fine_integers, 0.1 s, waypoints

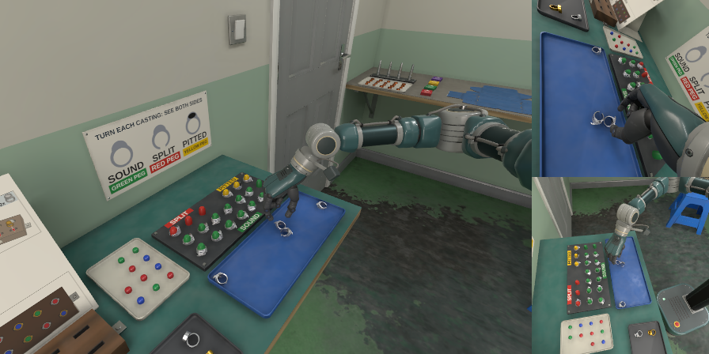R 537 -256 46, -1 0 -100, 77 64 -1, 18, tips 15 24 124, 15 70 126, 6 44 74, -10 40 66, -21 39 60. Base. Camera 322 292 550, 35 -76 -55, -90 -43 1
53705,-25571,4648,-13340,-28369,101,1822,1471,2369,12424,1532,7006,12552,635,4376,7426,-960,3995,6620,-2096,3884,5966,0,0,0

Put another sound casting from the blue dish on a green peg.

53396,-25544,4184,-9820,-29795,-14,1784,1483,2358,12426,1522,6996,12548,672,4349,7323,-964,4002,6620,-2072,3876,5970,-6,14,1
